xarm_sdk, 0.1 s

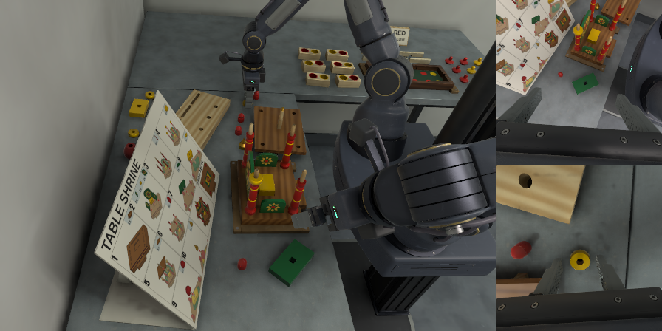R 394 -412 825, 0 0 -100, 0 -100 0, 50. L 333 273 1125, 17 -50 -85, -95 -31 0, 110. Base. Camera 532 621 1587, -11 -69 -72, -99 6 10
right.set_servo_cartesian([393.7, -412.1, 825.1, -179.8, 0.2, 0.0])
right.set_gripper_position(384)
left.set_servo_cartesian([333.4, 273.2, 1124.9, -179.8, -31.5, -71.9])
left.set_gripper_position(850)
base.move(0.0, 0.0, 0.0)

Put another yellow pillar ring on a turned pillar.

right.set_servo_cartesian([393.5, -412.6, 814.6, -179.9, 0.1, 0.0])
left.set_servo_cartesian([333.2, 273.4, 1124.9, -179.8, -31.5, -71.9])
base.move(-0.2, 0.0, 0.0)
